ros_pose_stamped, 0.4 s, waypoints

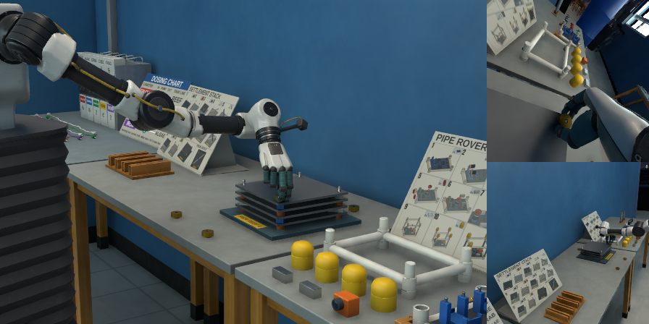R 485 -550 107, -1 0 -100, -55 -84 1, 22, tips 22 24 124, 23 62 125, 5 61 125, -10 43 56, -22 42 51. Base. Camera -978 -1677 615, 74 63 -22, 65 -76 0
pose: {position: {x: 0.4852, y: -0.5504, z: 0.1066}, orientation: {x: 0.958, y: -0.286, z: -0.005, w: 0.002}}
gripper: {position: 0.0218}
thumb: {thumb_x: 0.0218, thumb_y: 0.0244, thumb_z: 0.1237}
index: {index_x: 0.0231, index_y: 0.0615, index_z: 0.1253}
middle: {middle_x: 0.0049, middle_y: 0.0609, middle_z: 0.1253}
ring: {ring_x: -0.0105, ring_y: 0.0425, ring_z: 0.0561}
little: {little_x: -0.0221, little_y: 0.0418, little_z: 0.0511}
base: {forward: 0.0000, left: 0.0000, turn_left: 0.000}

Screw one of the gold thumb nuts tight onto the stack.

pose: {position: {x: 0.4842, y: -0.5465, z: 0.1379}, orientation: {x: 0.958, y: -0.288, z: -0.001, w: 0.001}}
gripper: {position: 0.0289}
thumb: {thumb_x: 0.0224, thumb_y: 0.0200, thumb_z: 0.1237}
index: {index_x: 0.0234, index_y: 0.0662, index_z: 0.1256}
middle: {middle_x: 0.0046, middle_y: 0.0652, middle_z: 0.1255}
ring: {ring_x: -0.0106, ring_y: 0.0427, ring_z: 0.0558}
little: {little_x: -0.0217, little_y: 0.0419, little_z: 0.0512}
base: {forward: -0.0002, left: -0.0001, turn_left: 0.000}
